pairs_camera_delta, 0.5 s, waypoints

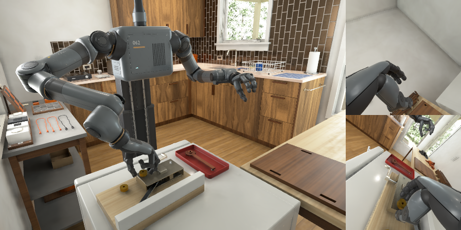R -101 183 692, 5 95 32, 91 -17 38, 37, tips 16 20 124, 26 73 125, 6 73 125, -13 40 67. L 320 -90 895, 18 85 -49, -10 51 85, 48, tips 17 -15 124, 26 -79 125, 6 -79 125, -13 -40 66. Camera 482, -4 -94 -33

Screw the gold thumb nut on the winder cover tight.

R: position x=+1 y=+2 z=+1 rotation rx=-3.0 ry=-60.0 rz=-20.5 grip=+1 thumb thumb_x=+0 thumb_y=+0 thumb_z=+0 index index_x=+0 index_y=+0 index_z=+0 middle middle_x=+0 middle_y=+0 middle_z=+0 ring ring_x=+0 ring_y=+0 ring_z=+0 | L: position x=+0 y=+0 z=+0 thumb thumb_x=+0 thumb_y=+0 thumb_z=+0 index index_x=+0 index_y=+0 index_z=+0 middle middle_x=+0 middle_y=+0 middle_z=+0 ring ring_x=+0 ring_y=+0 ring_z=+0
